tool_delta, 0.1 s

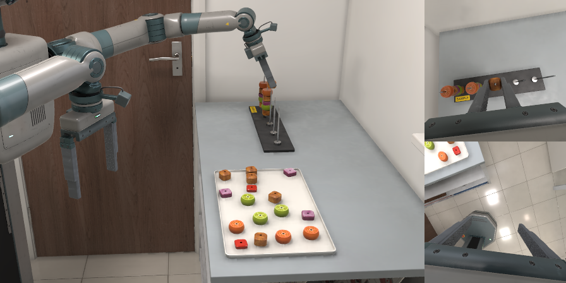R -260 569 1068, 0 100 0, -41 0 -91, 128. L 222 638 1959, 41 91 2, 6 0 -100, 31. Base. Camera 1644, 0 41 91, 100 0 0

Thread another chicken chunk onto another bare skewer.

R500500500500500500500 L499501502500500500498 B500500500
